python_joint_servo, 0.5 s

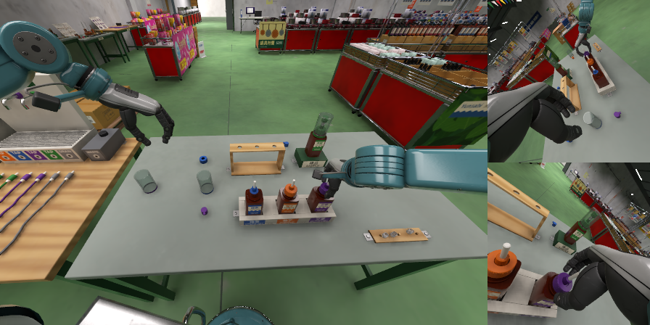R joints 112 42 -115 122 51 -73 98, 502 -169 943, 1 0 -100, 99 -14 1, 44, tips 14 17 124, 24 76 125, 6 76 126. L joints 110 78 -83 111 112 -72 -21, 443 310 1090, -1 0 -100, -58 82 0, 27, tips 15 -26 125, 23 -68 125, 6 -68 125. Torso joints 283. Base. Head 12 45. Camera 157 17 1341, 70 15 -70, 21 -98 0
right.servo_j([1.950, 0.726, -2.004, 2.121, 0.892, -1.267, 1.713])
right.gripper.move(0.044)
right.move_thumb(0.014, 0.017, 0.124)
right.move_index(0.024, 0.076, 0.125)
right.move_middle(0.006, 0.076, 0.126)
left.servo_j([1.918, 1.361, -1.449, 1.931, 1.957, -1.251, -0.365])
left.gripper.move(0.027)
left.move_thumb(0.015, -0.026, 0.125)
left.move_index(0.023, -0.068, 0.125)
left.move_middle(0.006, -0.068, 0.125)
torso.move(0.283)
base.move(0.000, 0.000, 0.000)
head.move(0.210, 0.778)

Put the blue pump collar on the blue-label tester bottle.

right.servo_j([2.108, 0.791, -1.903, 2.131, 1.125, -1.274, 1.477])
right.gripper.move(0.045)
right.move_thumb(0.015, 0.017, 0.124)
right.move_index(0.025, 0.076, 0.125)
left.servo_j([1.769, 1.227, -1.526, 1.761, 1.777, -1.037, -0.281])
left.gripper.move(0.047)
left.move_thumb(0.015, -0.015, 0.124)
left.move_index(0.023, -0.078, 0.125)
left.move_middle(0.006, -0.078, 0.125)
torso.move(0.285)
